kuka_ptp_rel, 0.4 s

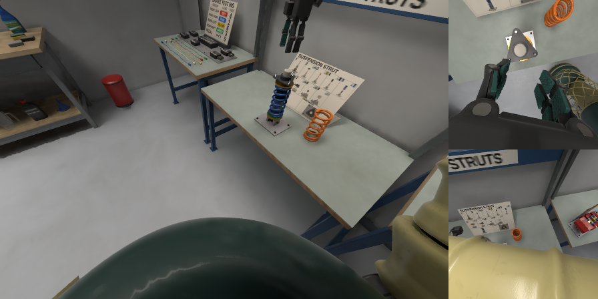R joints 142 11 18 71 -20 -76 96, 871 -215 431, -1 -1 -100, -99 -12 1, 60. Torso joints 538. Base. Camera 126 5 661, 64 4 -77, 6 -100 0

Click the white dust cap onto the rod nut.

PTP_REL {A1 0.20, A2 -0.04, A3 -0.01, A4 0.20, A5 0.05, A6 0.01, A7 0.07}
